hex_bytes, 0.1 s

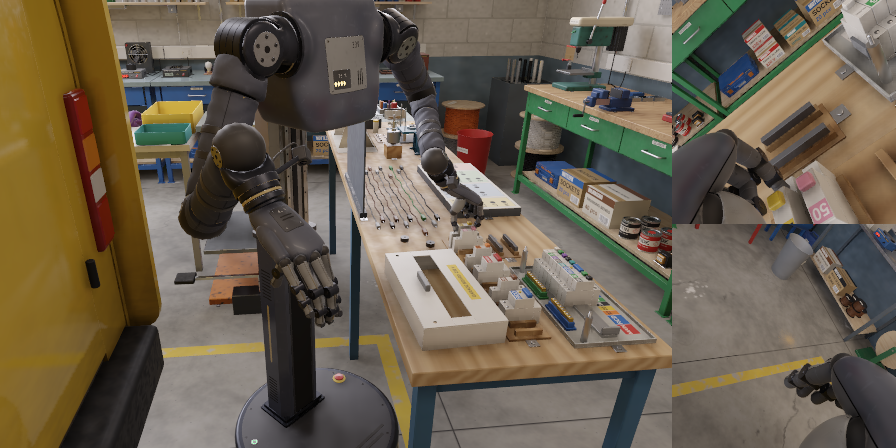R -46 381 599, 0 100 0, 73 0 -68, 96, tips 15 -12 123, 21 106 124, 4 106 125, -13 107 122, -28 104 102. L 372 593 1290, 0 100 1, -99 0 -11, 24, tips 15 -18 124, 15 -71 125, 7 -43 70, -10 -40 62, -21 -39 57. Base. Camera 664, 0 41 91, 100 0 0

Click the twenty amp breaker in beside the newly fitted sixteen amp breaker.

8008008008008008000008008008008008008008008008008008008008008008007FE7FF71E800800800E678008008008008008008008007E98018017EF800800800800800800
